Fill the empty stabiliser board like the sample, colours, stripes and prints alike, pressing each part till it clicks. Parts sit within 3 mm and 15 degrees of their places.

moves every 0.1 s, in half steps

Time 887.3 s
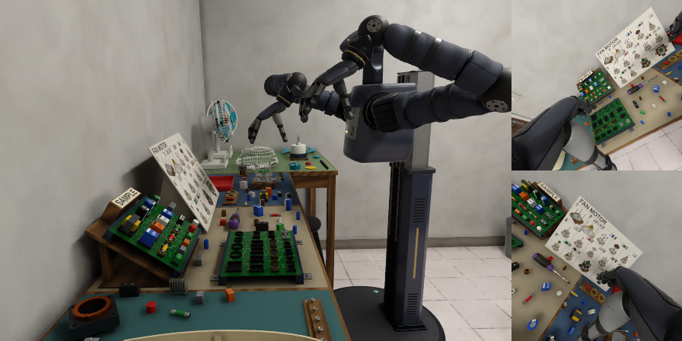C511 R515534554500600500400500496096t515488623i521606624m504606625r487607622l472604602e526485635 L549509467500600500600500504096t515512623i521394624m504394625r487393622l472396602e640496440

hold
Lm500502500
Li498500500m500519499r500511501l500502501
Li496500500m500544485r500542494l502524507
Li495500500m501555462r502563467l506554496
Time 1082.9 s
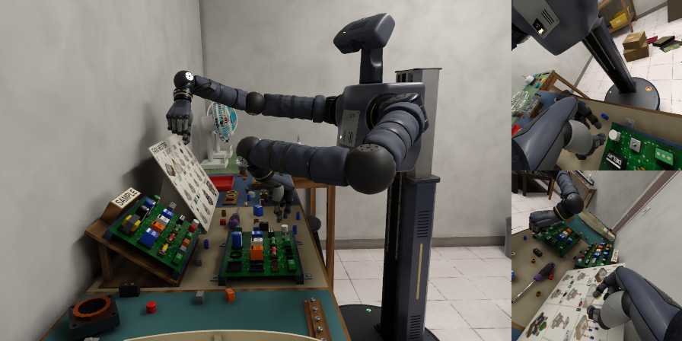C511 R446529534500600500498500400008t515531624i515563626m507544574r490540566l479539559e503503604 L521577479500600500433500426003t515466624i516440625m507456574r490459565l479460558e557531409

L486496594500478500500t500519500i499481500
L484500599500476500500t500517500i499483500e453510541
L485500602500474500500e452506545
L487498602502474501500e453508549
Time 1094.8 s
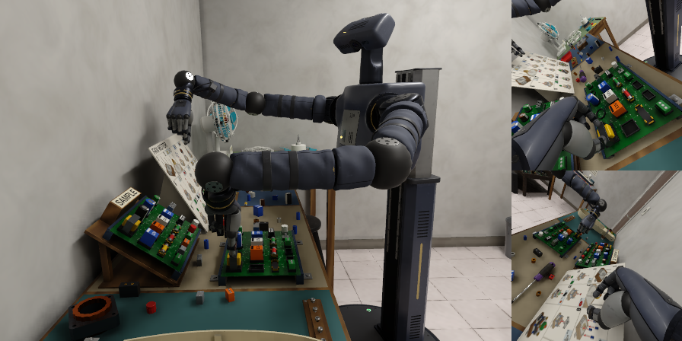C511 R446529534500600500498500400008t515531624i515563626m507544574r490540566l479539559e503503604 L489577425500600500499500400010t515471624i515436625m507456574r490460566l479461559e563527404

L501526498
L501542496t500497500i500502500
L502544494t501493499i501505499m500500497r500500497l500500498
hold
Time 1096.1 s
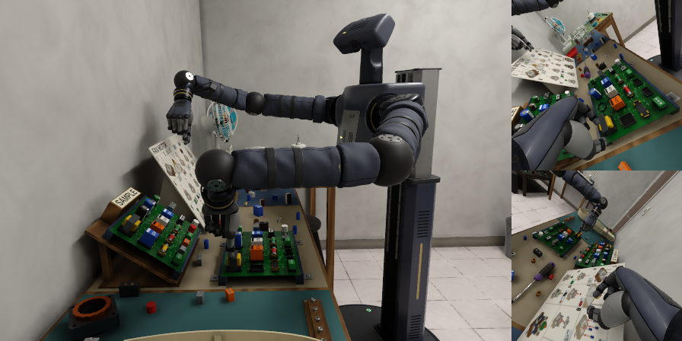C511 R446529534500600500498500400008t515531624i515563626m507544574r490540566l479539559e503503604 L489574419500600500507500400014t515473625i515433625m507456571r490459565l479461558e564526403

L488528424500470500500i500499500m500500502
L490548441500474500500
L495548465498480499500
L499538487498484501500
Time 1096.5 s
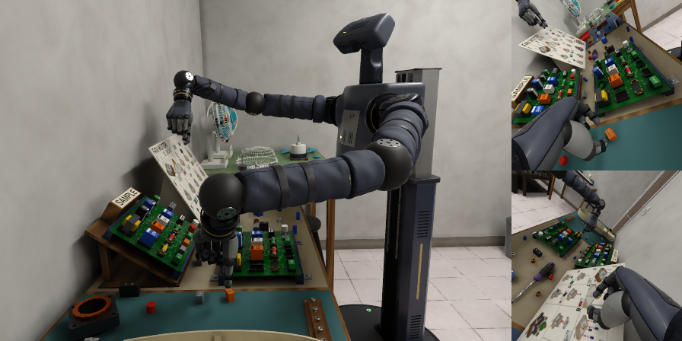C511 R446529534500600500498500400008t515531624i515563626m507544574r490540566l479539559e503503604 L487583404501600501529500404016t515475625i515431626m507456574r490460566l479461559e563528404

L501522498
hold
L499500502500500500500
hold
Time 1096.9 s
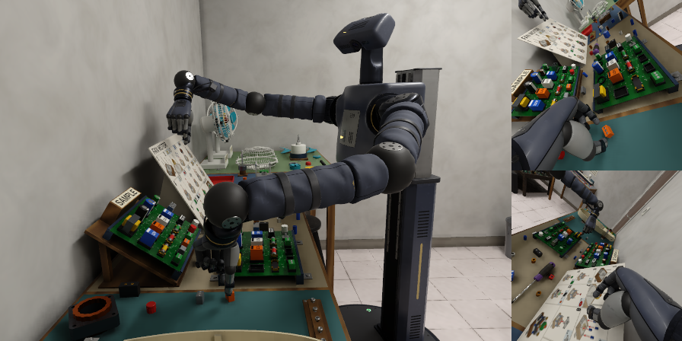C511 R446529534500600500498500400008t515531624i515563626m507544574r490540566l479539559e503503604 L487585404500600500532500405016t515475625i515431626m507456574r490460566l479461559e565530404

L502502501500498500500
L507514504500490500500
L511524505500482500500t500495500i500505500
L508522502500486500500t500494500
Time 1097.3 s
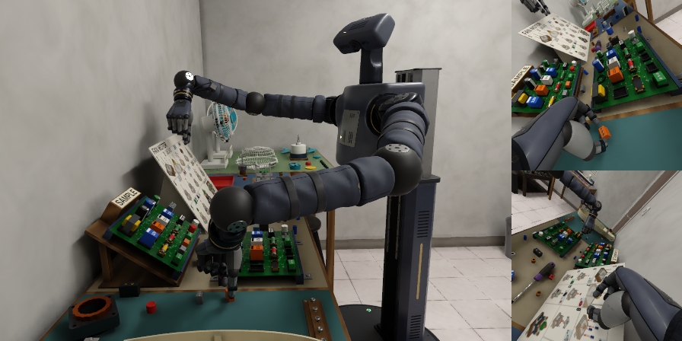C511 R446529534500600500498500400008t515531624i515563626m507544574r490540566l479539559e503503604 L488588404500600500539500408015t515474625i515432626m507456574r490460566l479461559e568531402

L502514501i500506500
Lt500495500i500506500
Lt500495500i501506500
Lt500497499i500503499
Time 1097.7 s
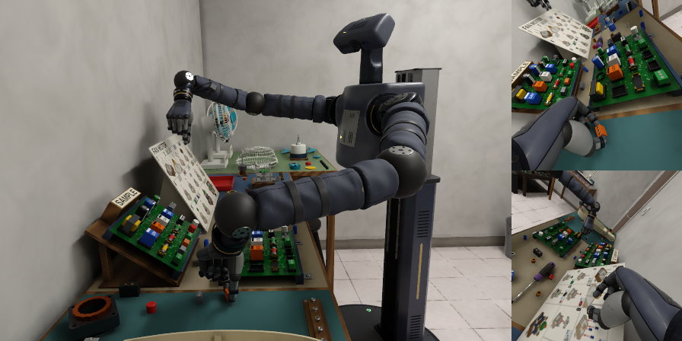C511 R446529534500600500498500400008t515531624i515563626m507544574r490540566l479539559e503503604 L488590404500600500541500409008t515469625i515437626m507456574r490460566l479461559e569531402

Lt500493497i501507497m500501499r500500498l500500499
L500498500t501489496i502511496m500500497r500500497l500500497
L502482501500502500500t501490497i501509497l501500497e499488496
L503462503500506500500t501491498m500500497r500500497e504480495
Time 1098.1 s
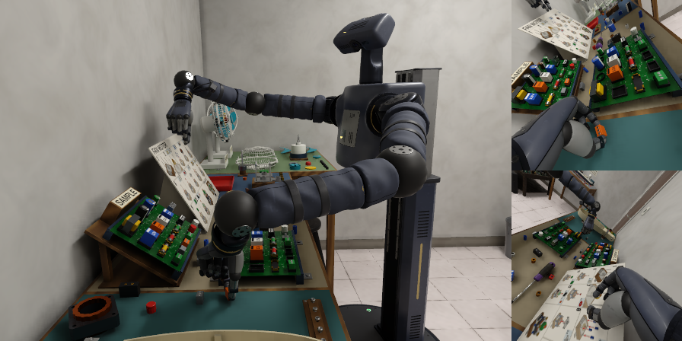C511 R446529534500600500498500400008t515531624i515563626m507544574r490540566l479539559e503503604 L488589404500600500541500409007t515469624i515438625m507456571r491460563l479461557e569530402

L514442516500510500500t501492498i501508498m500500497r500500497l501499498e516472488
L529432531500516500500m500500497l500500498e528474483
L548442551500520500500i501507498m500500497r499500497l500500498e545480480
L563460570500522500500m500500497l500500498e556482479
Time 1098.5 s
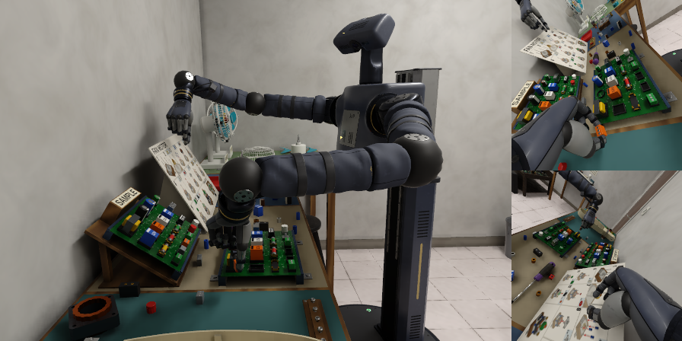C511 R446530534500600500498500400008t515531624i515563626m507544574r490540566l479539559e503503604 L493577409500600500532500405007t515469624i515438625m507456568r491460561l479461555e575525398

L571480579501524498500t501493498m500500497r500499498l500499498
L573494579502524499500m500500497r500499498
L573504581502522499500l500499499
L571512579502522499500r500499499l500499499
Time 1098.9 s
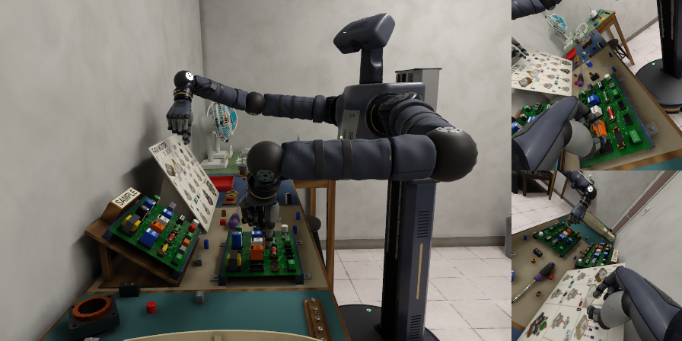C511 R446529534500600500498500400008t515531624i515563626m507544574r490540566l479539559e503503604 L510573429500600499513499401007t515469624i515438625m507456564r490459558l479460553e587522395

L562518568502520501500r500498499
L549524554500516500500
L530530534501512498500
L514528516502508499500
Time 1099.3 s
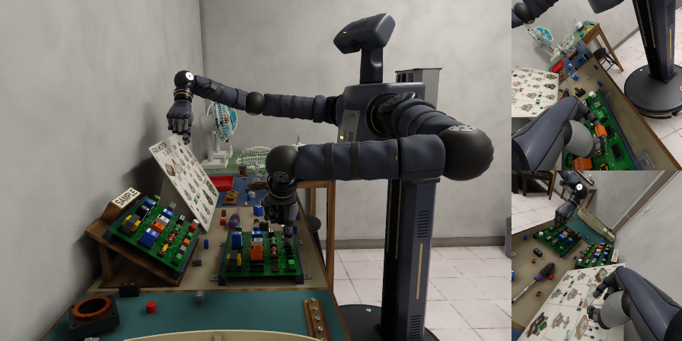C511 R446529534500600500498500400008t515531624i515563626m507544574r490540566l479539559e503503604 L521578441500600499500499400007t515469624i515438625m507456564r490457557l478459552e592522394

L505518505
hold
hold
hold
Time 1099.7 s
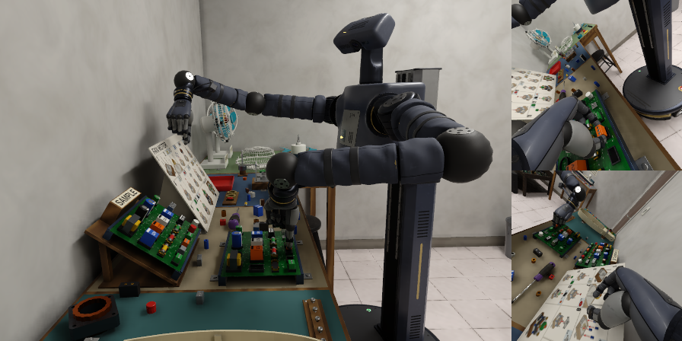C511 R446529534500600500498500400008t515531624i515563626m507544574r490540566l479539559e503503604 L522580441500600500498500400007t515469624i515438625m507456564r490457557l478459552e592523395

L499506502499508502500t502484495i503515495m500500501r500500501l500500501
L499510502499512502500t503473489i505526489
L500510500500508500500t504465484i506533483
L501508498m500499499r499500499l500500499
